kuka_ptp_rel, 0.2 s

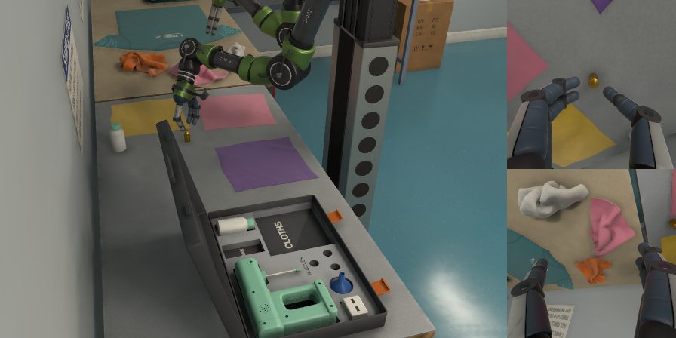R joints 48 -12 134 -38 -81 -120, 278 -550 243, 18 -29 -94, 36 91 -21, 126, tips 0 -75 146, 12 74 147, -12 74 147. L joints -44 13 80 -40 -95 -89, 457 -50 67, 0 1 -100, 64 77 0, 34, tips 0 26 145, 12 -25 146, -12 -25 147. Torso joints 726. Base. Camera 563 1454 884, -18 -81 -56, -98 22 0

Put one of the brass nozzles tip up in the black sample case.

L: PTP_REL {A1 -0.02, A2 0.16, A3 -1.20, A4 0.04, A5 0.78, A6 0.68}
L: GRIP(33.6)
